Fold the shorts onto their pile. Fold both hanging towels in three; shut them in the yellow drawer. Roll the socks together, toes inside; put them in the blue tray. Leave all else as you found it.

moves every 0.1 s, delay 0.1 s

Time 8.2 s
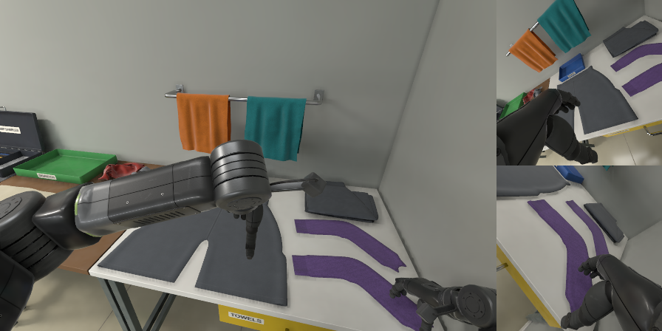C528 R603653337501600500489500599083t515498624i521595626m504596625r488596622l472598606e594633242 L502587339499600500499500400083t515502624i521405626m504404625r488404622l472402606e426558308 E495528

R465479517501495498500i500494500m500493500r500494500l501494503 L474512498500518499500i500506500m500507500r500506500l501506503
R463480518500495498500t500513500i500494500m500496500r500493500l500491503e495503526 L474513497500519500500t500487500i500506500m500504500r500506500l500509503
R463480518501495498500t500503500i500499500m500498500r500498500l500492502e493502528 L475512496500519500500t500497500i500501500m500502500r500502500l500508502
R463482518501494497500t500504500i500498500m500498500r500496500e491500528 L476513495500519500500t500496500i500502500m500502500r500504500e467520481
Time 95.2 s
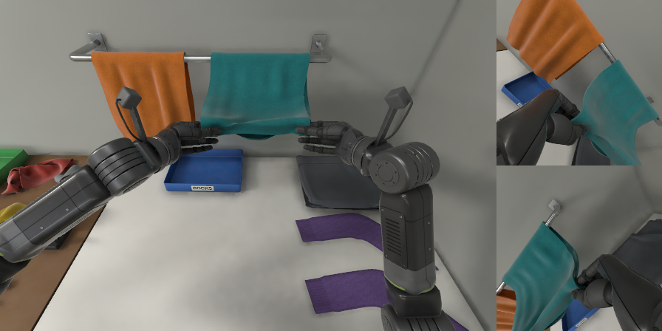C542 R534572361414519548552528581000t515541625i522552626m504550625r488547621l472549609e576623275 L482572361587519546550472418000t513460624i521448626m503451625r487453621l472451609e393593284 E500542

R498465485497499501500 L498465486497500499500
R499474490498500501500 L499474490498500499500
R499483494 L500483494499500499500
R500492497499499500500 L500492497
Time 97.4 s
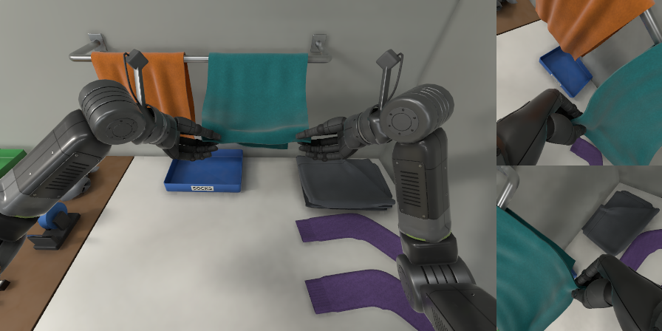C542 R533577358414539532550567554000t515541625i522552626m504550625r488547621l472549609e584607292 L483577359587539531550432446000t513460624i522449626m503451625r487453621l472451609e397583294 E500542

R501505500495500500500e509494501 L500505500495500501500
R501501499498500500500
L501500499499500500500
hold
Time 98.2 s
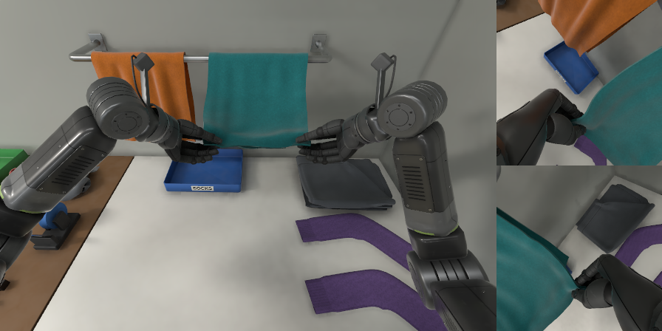C542 R534579359414541529550571549000t515541625i522552626m504550625r488547621l472549609e588604292 L483580359587541528550429450000t513460624i522449626m503451625r487453621l472451609e399583296 E500542

R499488496504500500500e512492500 L499488495504500500500
R499480493507501500500e519486500 L498479493507500500500
R499472490509501501500e520484501 L497472490509499499500
R498466488511500501500e513486503 L497466488511499499500e492489498
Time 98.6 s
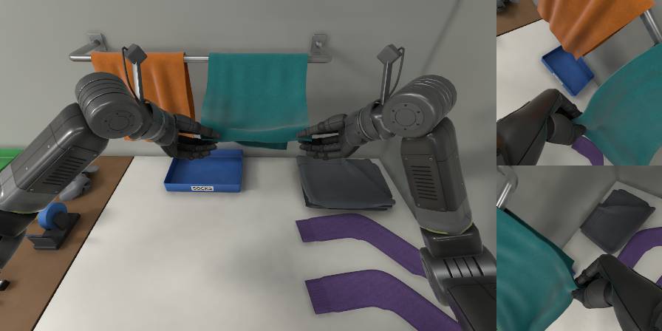C542 R533573357414539533551567554000t515541625i522552626m504550625r488547621l472549609e593601292 L482573357587539531550433445000t513460624i522449626m503451625r487453621l472451609e398582295 E500542

R498463487513500501500 L497463487513499499500e492488498
R498462486513501501500 L497463487513499499500
R497463486513501501500 L496464486513499499500
R497464486513501501500 L496464485513499499500
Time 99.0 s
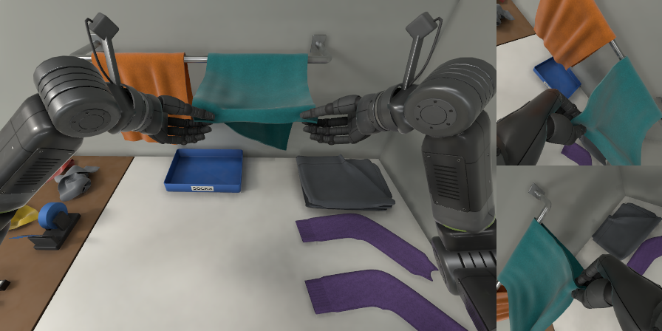C542 R532558352414531540551557565000t515541625i522552626m504550625r488547621l472549609e596596294 L481558353587531539550443435000t513460624i522449626m503451625r487453621l472451609e395577295 E500542

R497463485513501502500 L497463484513499498500
R498463484513501502500 L497463484513500498500
R498465483512501502500 L497465483512500498500i497523489
R498469484511501502500 L497468483511499498500e497488500
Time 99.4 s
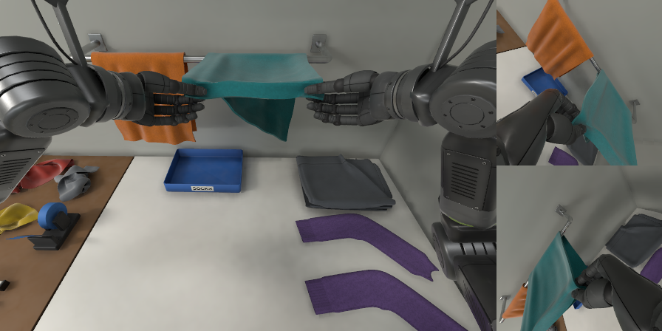C542 R531542346414521546551545574000t515541625i522552626m504550625r488547621l472549609e595591297 L480543347587521545549455425000t513459624i521449626m503450625r487453621l472451609e393573294 E500542

R498475487509501502500 L498475487509499499500e497489500
R499483492506500501500 L499483492506500499500
R500490495503500500500 L499490495503500499500
L500495497
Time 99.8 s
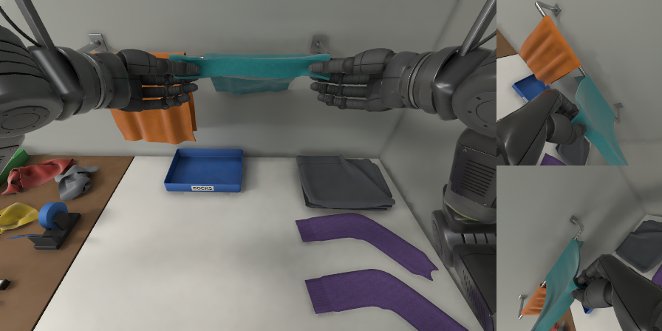C542 R530533343414514549550537578000t514541625i522552626m504550625r488547621l472549609e594587301 L479533343587514548549463421000t513459624i522449626m503450625r487453621l472451609e392569295 E500542

R501498498
hold
hold
B499500500
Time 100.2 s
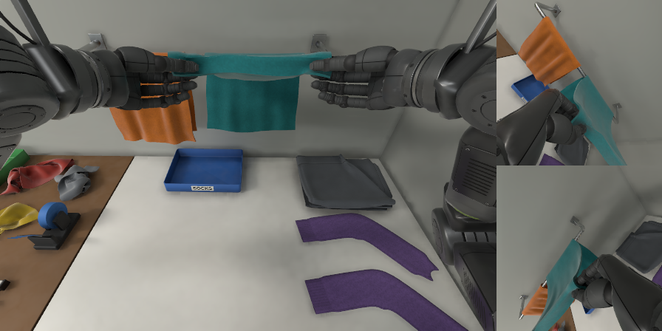C542 R530532342414514549551537578000t514541625i522552626m504550625r488547621l472549609e594586301 L479532342587513548549463421000t513459624i522449626m503450625r487453621l472451609e392568295 E500542

B494501500
B485501500
B475502500
B465503500
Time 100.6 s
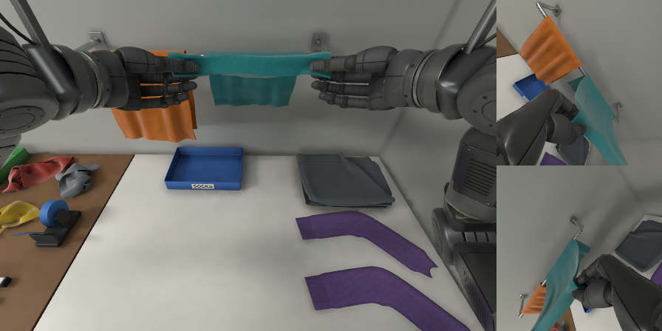C542 R530533341414514549551537578000t514541625i522552626m504550625r488547621l472549609e594586300 L479533342587514548549463421000t513459624i522449626m503450625r487453621l472451609e392568294 E500542

R500497494 B456504500
B449504500
B443505500
B439506500
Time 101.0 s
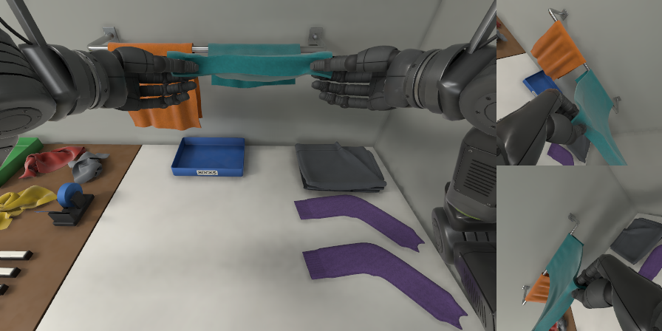C542 R530532341414514549551537578000t514541625i522552626m504550625r488547621l472549609e594585304 L479532341587513548549463421000t513459624i522449626m503450625r487453621l472451609e392568298 E500542

B436506500
B435505500
B435505499
B437505499
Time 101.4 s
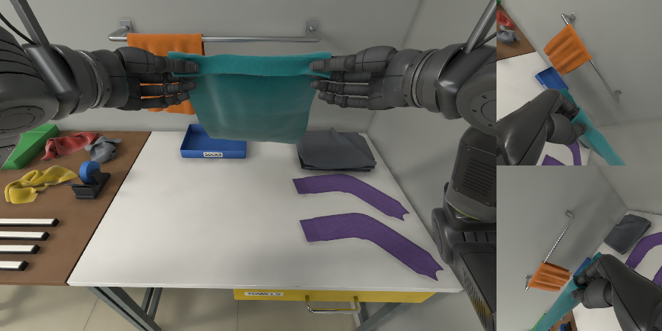C542 R530532342414514549551537578000t514541625i522552626m504550625r488547621l472549609e594586305 L479532342587513548549463421000t513459624i522449626m503450625r487453621l472451609e393568299 E500542

B439505500
B445505500
L499499500 B452505500
B460504500
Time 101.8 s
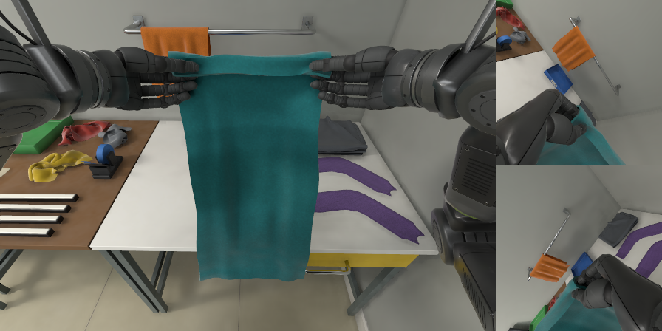C542 R530532342414514549551537578000t514541625i522552626m504550625r488547621l472549609e594586305 L479532343587513548549463421000t513459624i522449626m503450625r487453621l472451609e392568299 E500542

B468503500
B479501500
B489501500
hold
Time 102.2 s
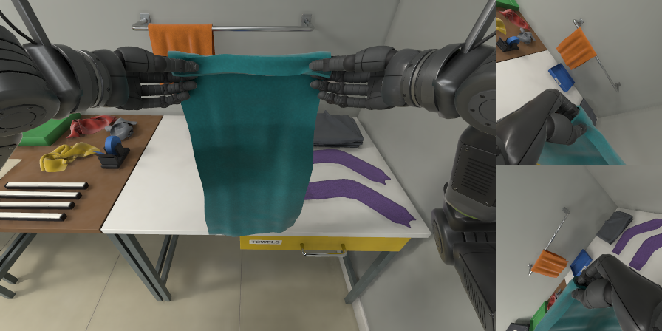C542 R530532343414514549551537578000t514541625i522552626m504550625r488547621l472549609e594586303 L479532343587513548549463421000t513460624i522449626m503450625r487453621l472451609e393569297 E500542

hold
hold
hold
hold
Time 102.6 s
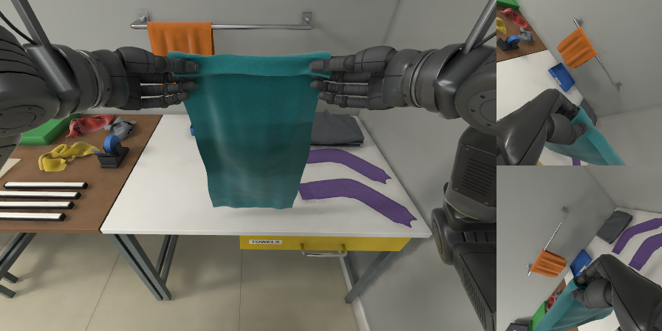C542 R530532342414514549551537578000t514541625i522552626m504550625r488547621l472549609e594586301 L479533342587514548549463421000t513460624i522449626m503450625r487453621l472451609e392568294 E500542

hold
hold
hold
hold
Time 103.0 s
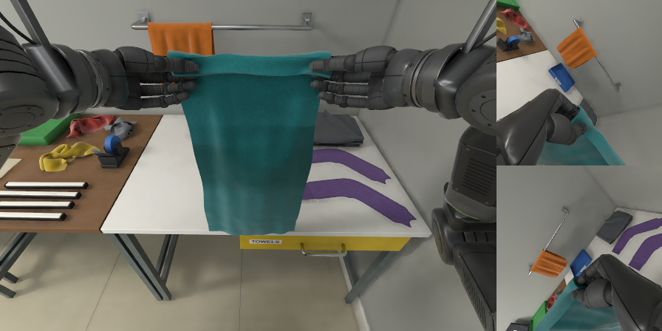C542 R530532342414514549551537578000t514541625i522552626m504550625r488547621l472549609e594586301 L479532343587513548549463421000t513460624i522449626m503450625r487453621l472451609e392568295 E500542

hold
E500506
E500522
E500538
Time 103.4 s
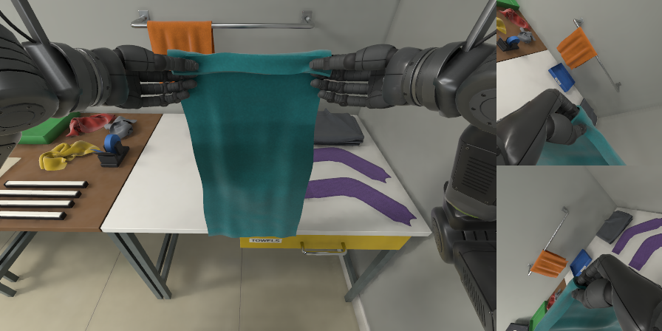C543 R530532342414514549551537578000t514541625i522552626m504550625r488547621l472549609e594586301 L479532343587513548549463421000t513460624i522449626m503450625r487453621l472451609e392568295 E500543

E500542
E500530
hold
hold
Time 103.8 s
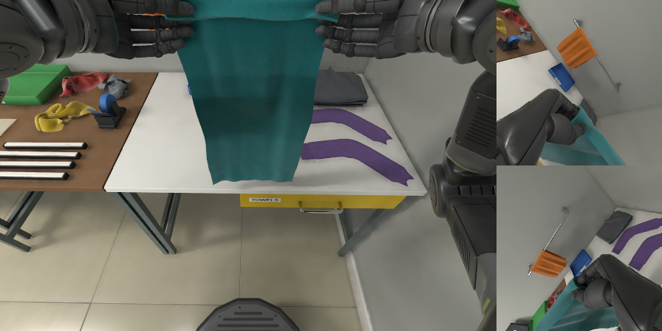C552 R530529344414514549550537578000t514541625i522552626m504550625r488547621l472549609e594583303 L479529344587513548549463421000t513460624i522449626m503450625r487453621l472451609e392565297 E500551

hold
hold
hold
hold
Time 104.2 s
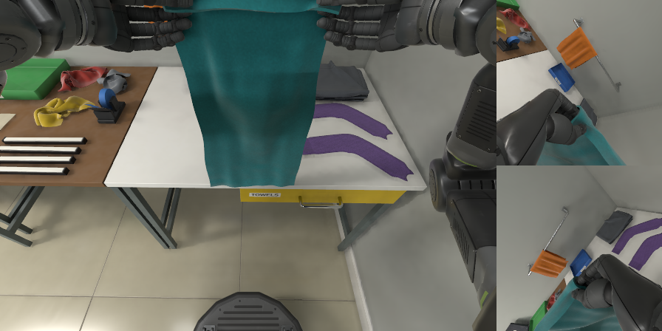C552 R530529344414514549550537578000t514541625i522552626m504550625r488547621l472549609e594583303 L479529345587513548549463421000t513460624i522449626m503450625r487453621l472451609e392565297 E500552

hold
hold
hold
hold
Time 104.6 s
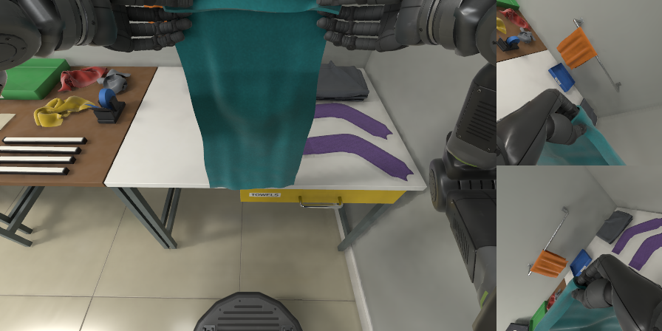C552 R530529344414514549550537578000t514541625i522552626m504550625r488547621l472549609e594583303 L479529345587513548549463421000t513460624i522449626m503450625r487453621l472451609e392565297 E500552

hold
hold
hold
hold
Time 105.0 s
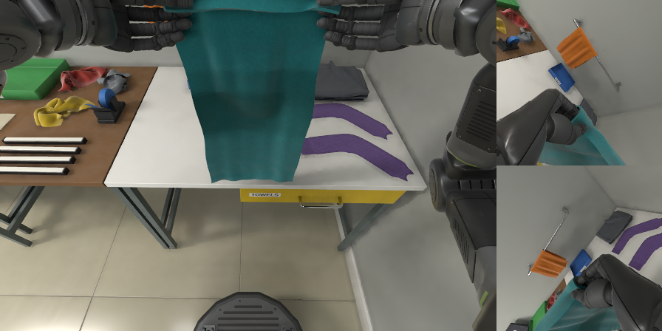C552 R530529344414514549550537578000t514541625i522552626m504550625r488547621l472549609e594583303 L479529345587513548549463421000t513460624i522449626m503450625r487453621l472451609e392565297 E500552

hold
hold
hold
hold
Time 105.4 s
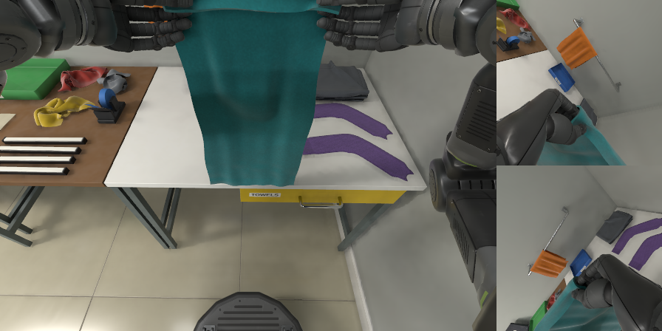C552 R530529344414514549550537578000t514541625i522552626m504550625r488547621l472549609e594583303 L479529345587513548549463421000t513460624i522449626m503450625r487453621l472451609e392565297 E500552

hold
hold
hold
hold
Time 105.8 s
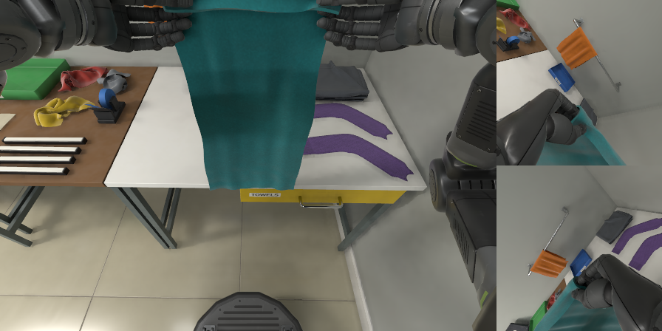C552 R530529344414514549550537578000t514541625i522552626m504550625r488547621l472549609e594583303 L479529345587513548549463421000t513460624i522449626m503450625r487453621l472451609e392565297 E500552

hold
hold
hold
hold
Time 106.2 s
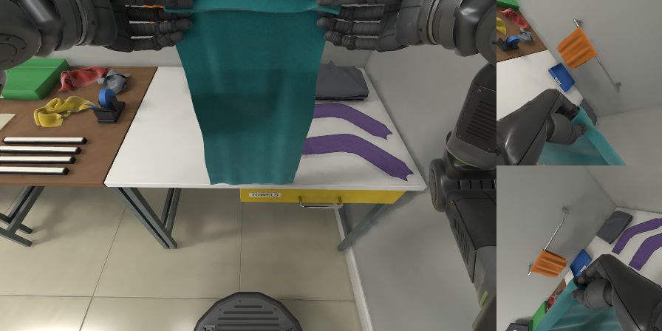C552 R530529344414514549550537578000t514541625i522552626m504550625r488547621l472549609e594583303 L479529345587513548549463421000t513460624i522449626m503450625r487453621l472451609e392565297 E500552

hold
hold
hold
hold
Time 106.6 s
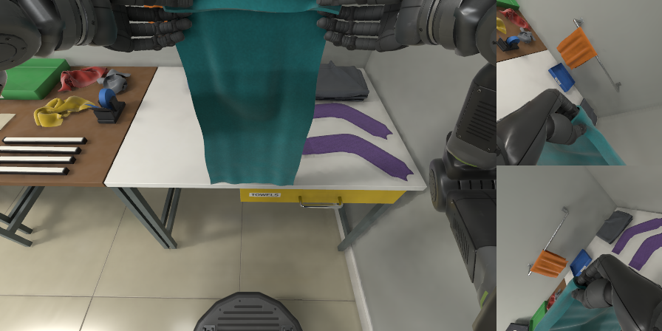C552 R530529344414514549550537578000t514541625i522552626m504550625r488547621l472549609e594583303 L479529345587513548549463421000t513460624i522449626m503450625r487453621l472451609e392565297 E500552

hold
hold
hold
hold
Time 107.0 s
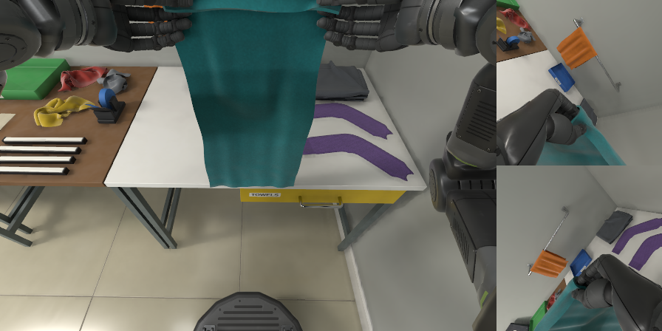C552 R530529344414514549550537578000t514541625i522552626m504550625r488547621l472549609e594583303 L479529345587513548549463421000t513460624i522449626m503450625r487453621l472451609e392565297 E500552

hold
hold
hold
hold
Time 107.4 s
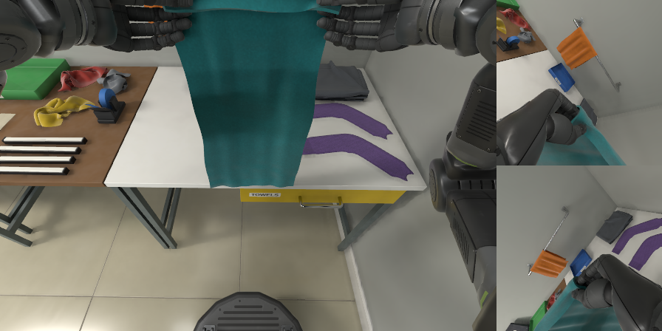C552 R530529344414514549550537578000t514541625i522552626m504550625r488547621l472549609e594583303 L479529345587513548549463421000t513460624i522449626m503450625r487453621l472451609e392565297 E500552

hold
hold
hold
hold
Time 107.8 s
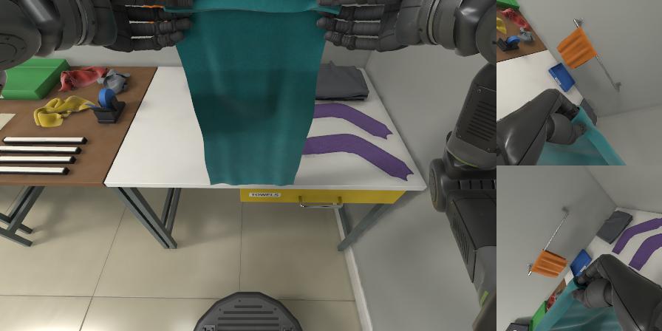C552 R530529344414514549550537578000t514541625i522552626m504550625r488547621l472549609e594583303 L479529345587513548549463421000t513460624i522449626m503450625r487453621l472451609e392565297 E500552

hold
hold
R500503497e505501497 L500503497
R500509496499500500500e511502493 L500508496499500501500
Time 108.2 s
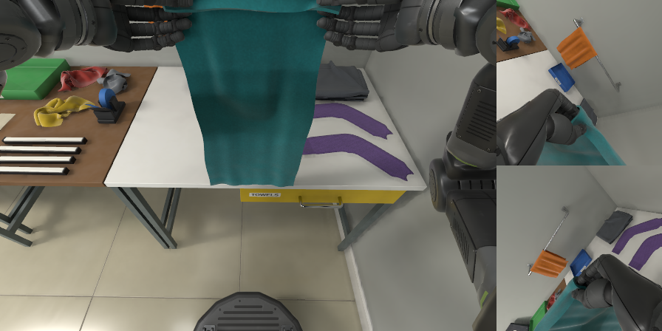C552 R530529344414514549550537578000t514541625i522552626m504550625r488547621l472549609e594583303 L479529344587513548549463421000t513460624i522449626m503450625r487453621l472451609e392565297 E500552

R500518494497499499500e515505488 L499517494497501501500
R500526493496499498500e513512485 L499526493496501501500
R500533494495499498500e509520483 L499534495495501502500
R500538497495499498500e508525480 L499538497495501502500
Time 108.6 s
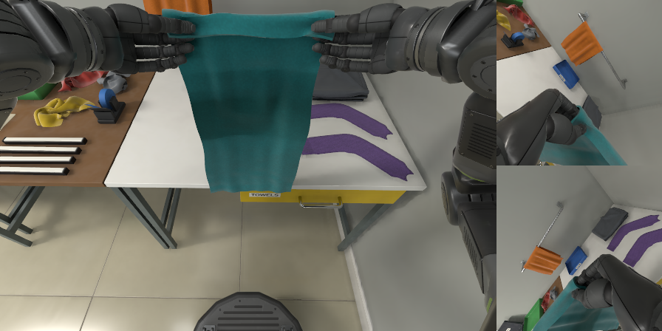C552 R529539342414517548550540577000t514541625i522552626m504550625r488547621l472549609e599585299 L478539343587517546549460423000t513459624i522449626m503450625r487453621l472451609e390569294 E500552

R500541501494499498500e507525478 L499540500494501502500
R500542503493499498500e507524477 L500542503493501502500
R501542505493499498500 L500542505493501502500
R501541506494499498500 L500541506494501502500
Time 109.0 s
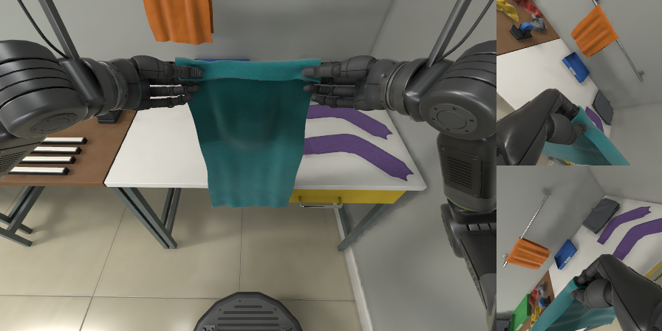C552 R529557343414524544550545574000t514541625i522552626m504550625r488547621l472549609e602596290 L478557343587524543549454426000t513459624i522449626m503450625r487453621l472451609e387577288 E500552

R500538508493499498500 L499538508493501502500
R500535511492499499500 L499536511492501502500
R500533517491499498500 L499533517491501502500
R501532523491498498500 L500531523491502503500e506504505
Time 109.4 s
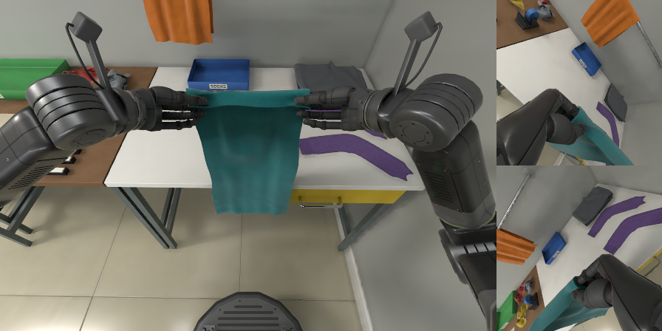C552 R529574348413531540550552569000t514541625i522552626m504550625r488547621l472549609e603603282 L478574348587530539549448430000t513459624i522449626m503450625r487453621l472451609e386583284 E500552

R501529529491498498500 L500529529490502503500e508502509
R501528532490499498500 L500528532490501502500e512503512
R501527533490499498500 L500528533490501502500e514503513
R501529533490498498500 L500529533491502502500
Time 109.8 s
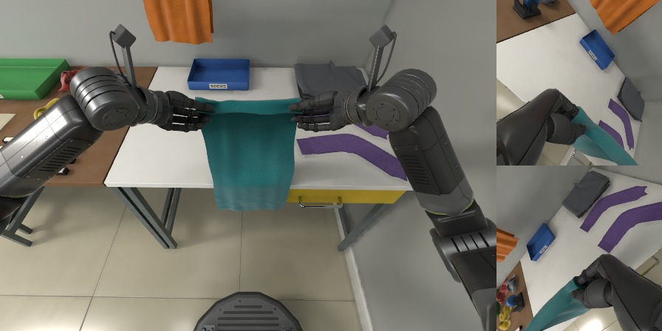C552 R529587360413538532550560562000t514541625i522552626m504550625r488547621l472549609e600604283 L478587360587539531549440437000t513459624i522449626m503450625r487453621l472451609e390585287 E500552

R501529531491499498500 L500528530491501502500
R501530528491500499500 L500530528491500501500
R501526523492500499500 L500527523492500501500
R500523519493500500500 L500523519493500500500
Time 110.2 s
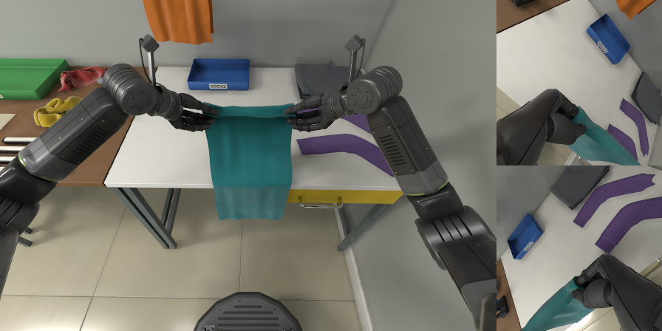C552 R529601373414544525550567554000t514541625i522552626m504550625r488547621l472549609e595603288 L478601373587544524549432445000t513459624i522449626m503450625r487453621l472451609e397587292 E500552

R501516513495501500500 L499515513495499500500
R501510507497501500500 L499509508497499500500
R501503503 L500503503
hold
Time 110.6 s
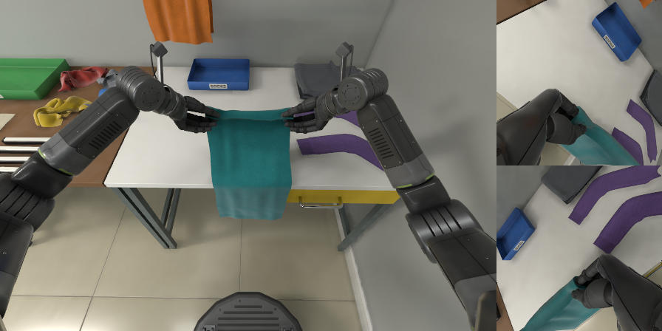C552 R529608378414545522550571550000t514541625i522552626m504550625r488547621l472549609e591603291 L478608378587545521549429450000t513459624i522449626m503450625r487453621l472451609e402588295 E500552

L500499499500500501500
hold
hold
hold
